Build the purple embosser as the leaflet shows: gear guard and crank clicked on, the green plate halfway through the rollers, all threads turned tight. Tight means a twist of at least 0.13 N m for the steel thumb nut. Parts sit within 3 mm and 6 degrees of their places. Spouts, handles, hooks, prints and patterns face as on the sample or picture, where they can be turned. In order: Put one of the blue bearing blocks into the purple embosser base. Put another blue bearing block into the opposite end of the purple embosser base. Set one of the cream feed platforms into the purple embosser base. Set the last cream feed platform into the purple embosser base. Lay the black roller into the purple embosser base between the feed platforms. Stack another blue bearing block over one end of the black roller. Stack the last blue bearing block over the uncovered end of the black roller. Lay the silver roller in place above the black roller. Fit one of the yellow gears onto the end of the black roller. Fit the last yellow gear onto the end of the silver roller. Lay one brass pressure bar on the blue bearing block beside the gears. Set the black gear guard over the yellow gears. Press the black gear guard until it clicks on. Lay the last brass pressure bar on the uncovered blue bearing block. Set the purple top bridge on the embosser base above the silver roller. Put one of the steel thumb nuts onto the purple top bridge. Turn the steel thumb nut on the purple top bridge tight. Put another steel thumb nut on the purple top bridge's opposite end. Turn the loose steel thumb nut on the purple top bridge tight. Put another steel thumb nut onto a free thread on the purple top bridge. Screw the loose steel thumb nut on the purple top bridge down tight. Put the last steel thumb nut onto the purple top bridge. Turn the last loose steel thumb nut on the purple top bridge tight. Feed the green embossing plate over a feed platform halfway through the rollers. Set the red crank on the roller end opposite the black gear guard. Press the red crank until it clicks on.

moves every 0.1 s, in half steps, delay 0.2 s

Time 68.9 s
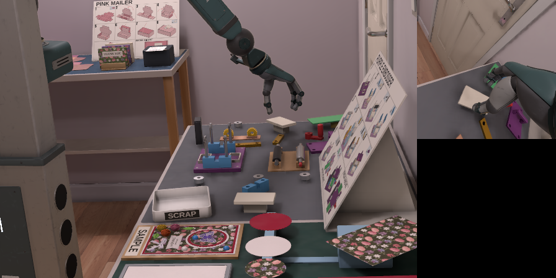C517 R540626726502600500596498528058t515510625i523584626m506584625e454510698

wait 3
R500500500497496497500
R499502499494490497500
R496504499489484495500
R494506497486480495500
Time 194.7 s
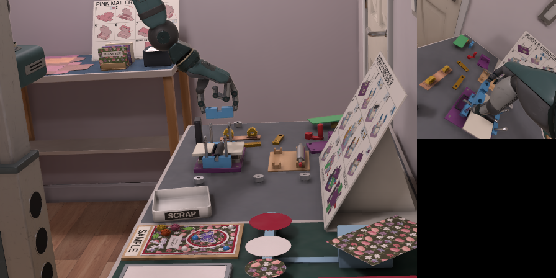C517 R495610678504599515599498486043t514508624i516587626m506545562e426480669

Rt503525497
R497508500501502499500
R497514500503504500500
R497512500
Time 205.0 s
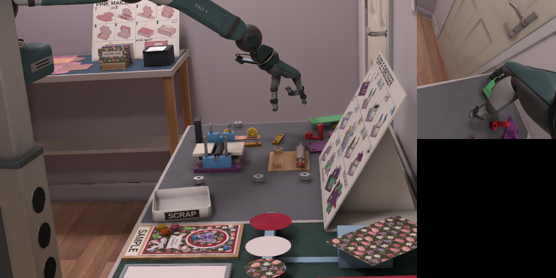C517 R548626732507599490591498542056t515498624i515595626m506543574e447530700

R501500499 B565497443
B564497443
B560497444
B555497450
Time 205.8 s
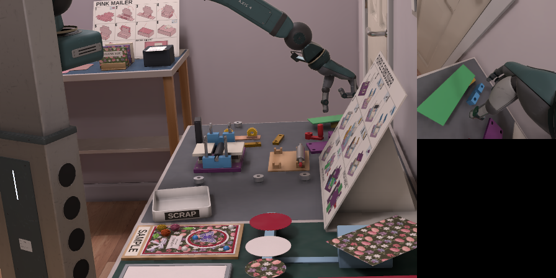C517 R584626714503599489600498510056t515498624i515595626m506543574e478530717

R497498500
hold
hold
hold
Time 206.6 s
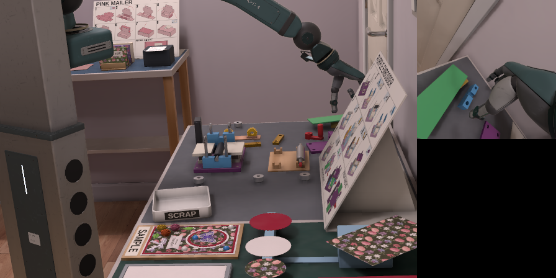C517 R587626712503599489600498507056t515498624i515595626m506543574e480530718

R500510506
hold
hold
R500500500
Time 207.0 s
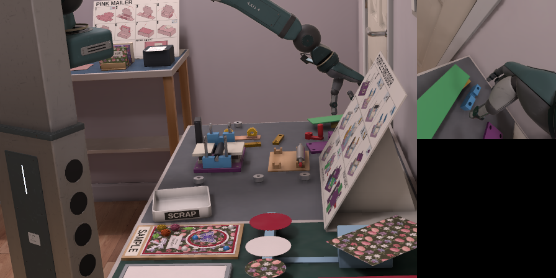C517 R587628713503599489600498507056t515498624i515595626m506543574e481532719

hold
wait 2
R501510501
R500522503
R500532503
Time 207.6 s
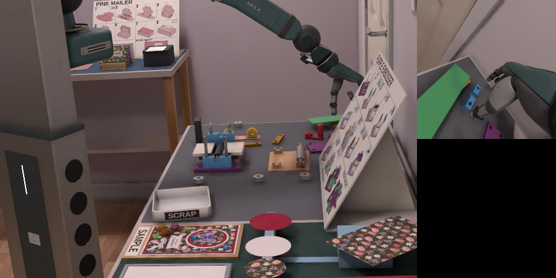C517 R587628713503599489600498507056t515498624i515595626m506543574e481533719

R501534501500500500500
R501532501
R500524500
R499514501
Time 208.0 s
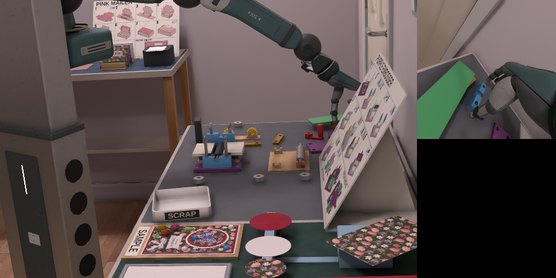C517 R587635713502599489600498507056t515498624i515595626m506543574e480538719

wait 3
Rt500505500i500496500
hold
Ri500496500
Rt500505500i500496500
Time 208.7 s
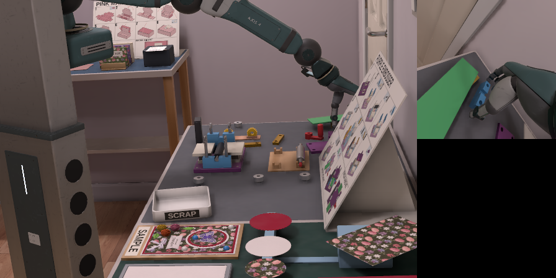C517 R587637714503599489600498507055t515499624i515595626m506543574e480542719

Rt500505500i500496500
Ri500496500
Rt499500500i500501500
Rt500508500i500492500m500500499
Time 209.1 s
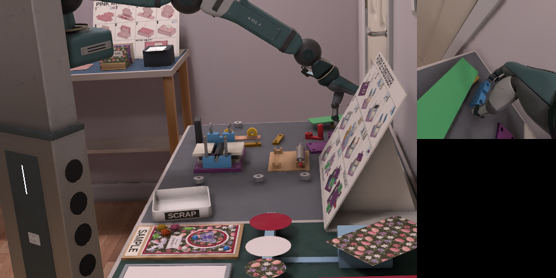C517 R587637713503599489600498507045t516506624i515589626m506543574e480542719

Rt501517499i501483499m500500497
Rt502525498i502475498
Rt501524498m500500497
Rt501526497i502475498m500500497
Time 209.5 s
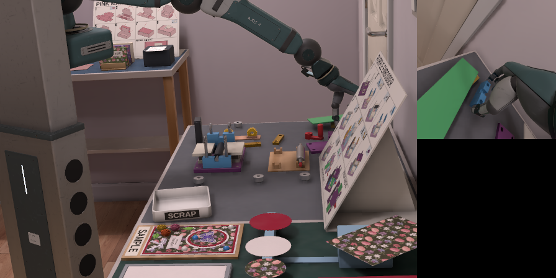C517 R587637713503599489600498507043t516507624i515587625m506543571e480542719

Ri501475497m500500497
Rm500500497
Rm500500497
R500490500
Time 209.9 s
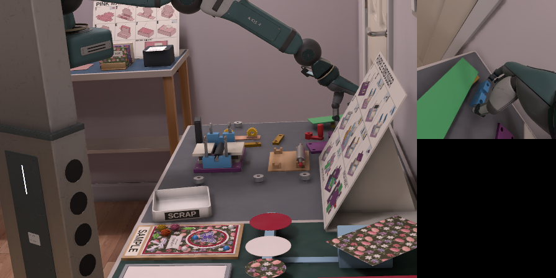C517 R587637713503599489600498507042t515508624i515587625m506543568e480542719

R500474500m500500497
R500452500
R499434499
R489436500m500501498
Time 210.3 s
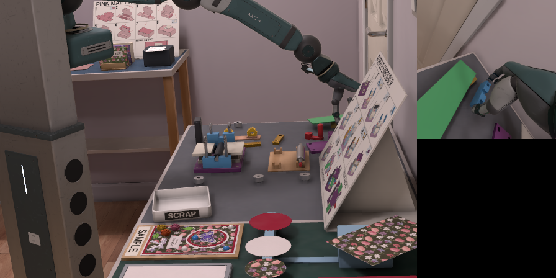C517 R587633713503599489600498507042t515508624i515587625m506543565e480539719

R472456504
R448476508
R421490511500498500500
R403498513
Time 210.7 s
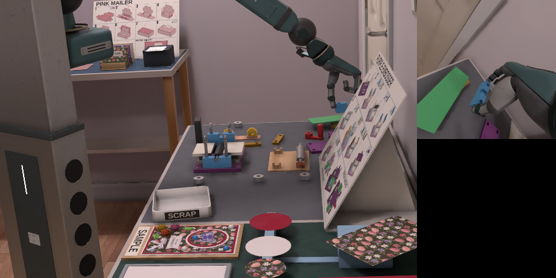C517 R583622714503599489600498507042t515508624i515587625m506544563e480524719

R393500514
R391500510
R390502503500500503500
R398502483500504503500
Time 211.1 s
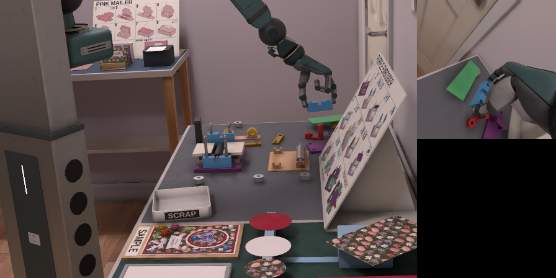C517 R559621717504599489600497508043t515508624i515587625m506544563e474501720

R411502460500508503500
R430502434500514503500
R450502411500518503500
R463500396500522500500
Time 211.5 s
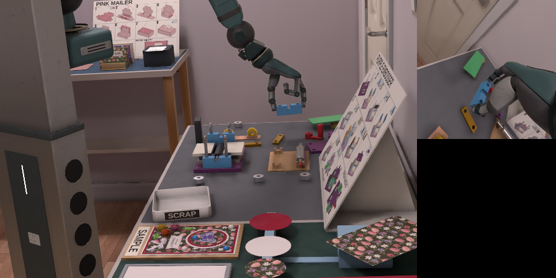C517 R541621711503599489600497503043t515508624i515587625m506544563e470493718

R469500390500522500500
R472500390500522503500
R473500389499522501500
R472500388500522500500
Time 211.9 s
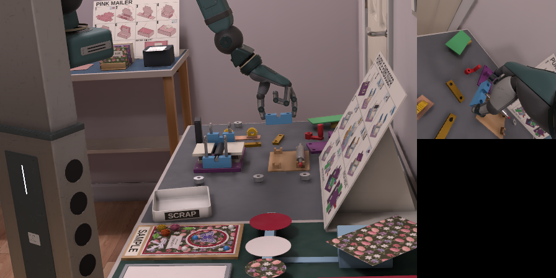C517 R533621687500599489599498485043t515508624i515587625m506544563e466490705

R472500388500522500500
R473500389500522500500
R472500390500520500500
R470500389499520501500
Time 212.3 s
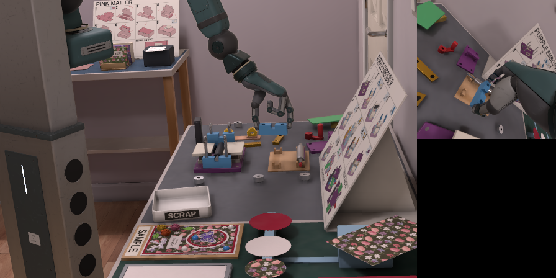C517 R527621664498599489595498469043t515508624i515587625m506544563e462492693

R472498388499520499500
R470498389499520499500
R469500390500520500500
R470500389500518500500
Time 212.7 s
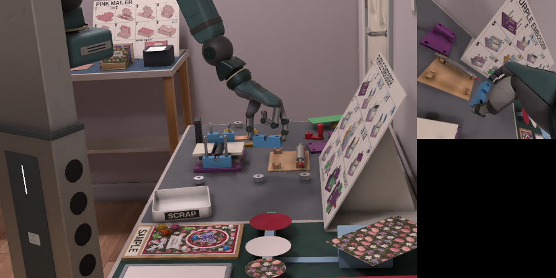C517 R521621640497599489589498455043t515508624i515587625m506544563e457494682

R470498389500518500500
R472500396500516500500
R475502410499514499500
R480516431499510499500
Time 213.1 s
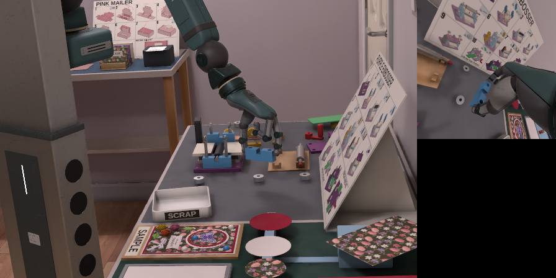C517 R515621618495599490582499443043t515508624i515587625m506544563e452499672

R488536458500506500500
R492550479
R497558492
R499550499499500499500
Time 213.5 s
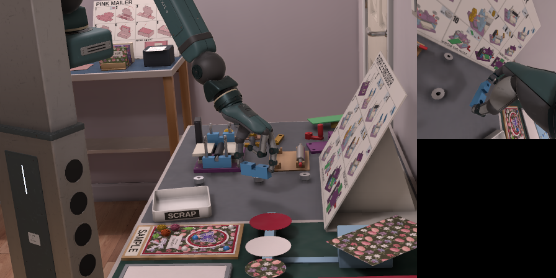C517 R512627608494599491579499439043t515508624i515587625m506544563e451505668

R499536501
R500518500
hold
R500500500
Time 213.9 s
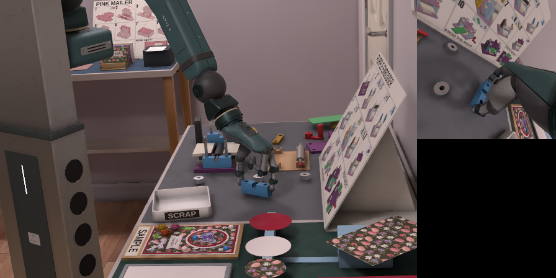C517 R512636607495599490579498438043t515508624i515587625m506544563e453513666

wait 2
Rt501513500i501487500
Rt500501500i500499500
Rt500498500i500502500
Rt500496500i500504500
Rt500492500i500508500m500499503
Rt500492500i500508500m500499506
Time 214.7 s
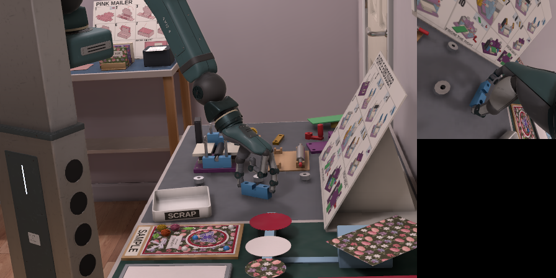C517 R512637607495599490579498438046t515505625i515589625m506544563e453514665

Rt500495500i500504500m500499508
Rm500500506
R500492500m500500505
R500478500m500500504
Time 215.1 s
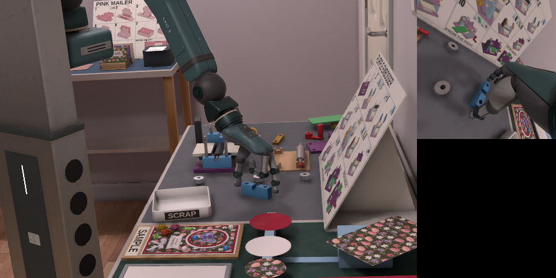C517 R512637607495599490579498438057t515498625i515596625m506543569e453514665

R500464500
R497456500501502499500
R493460496503506497500
R487476493506512494500
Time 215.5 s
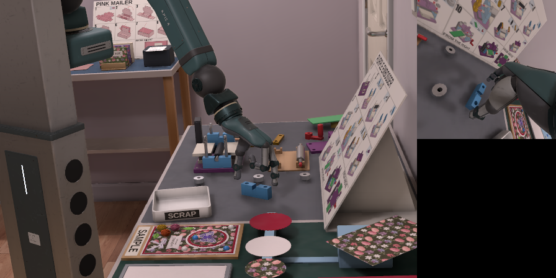C517 R512631607495599490579498438056t515498625i515596625m506543574e452511666

R481492491508520491500
R476498488511526488500
R471500487511528486500
R469500487511528486500
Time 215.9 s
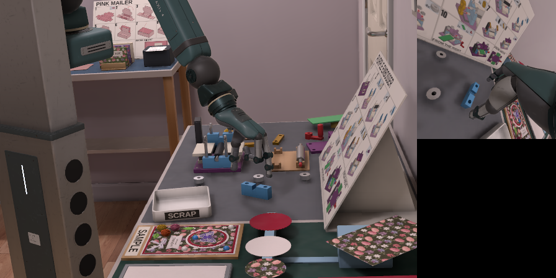C517 R509627606499600495571497430056t515498625i515596625m506543574e450506666

R470500488512528487500
R473500485512528487500
R477500489508522488500
R484500493504514493500
